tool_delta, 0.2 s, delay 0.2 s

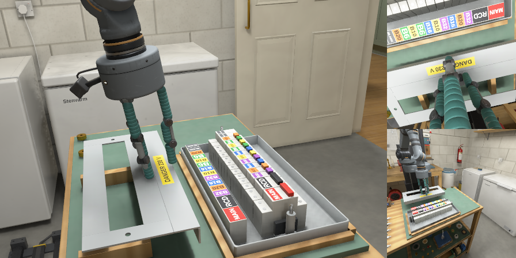R -86 314 587, 13 99 3, 70 -7 -71, 47. Base. Camera 428, -2 40 92, 100 5 0

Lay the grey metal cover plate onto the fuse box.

R578543473500500500486 B500500500
